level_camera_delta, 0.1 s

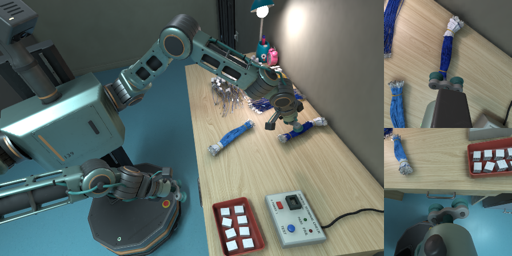R -134 578 330, 59 77 24, 36 2 -93, 40. L 280 550 540, 39 90 17, 39 0 -92, 40. Camera 637, -11 68 72, 99 16 0

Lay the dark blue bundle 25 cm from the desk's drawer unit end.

R501501500 L510531510500500500500
